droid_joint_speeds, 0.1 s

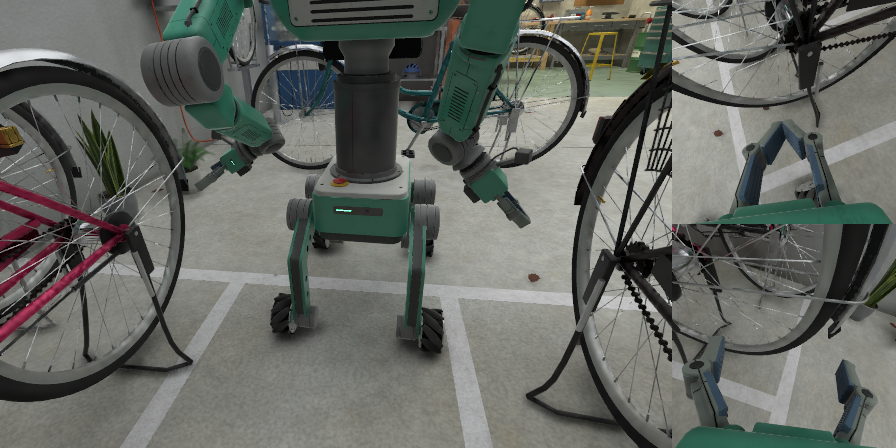R joints 65 -3 5 128 63 87 60, 89 -435 392, 17 -84 -51, -98 -20 1, 116. L joints 89 -11 10 124 68 62 42, 226 345 384, 12 70 -71, 98 -17 0, 0. Torso joints 12. Base. Camera 907 103 724, -86 -18 -47, -19 98 -3

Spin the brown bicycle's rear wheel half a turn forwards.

[0.50, -0.16, 0.15, 0.41, -0.23, -0.05, -0.18, 0.00, 0.00, 0.00, 0.00, 0.00, 0.00, 0.00, 0.00, 1.00, 0.000, 0.000, 0.000, 0.00]
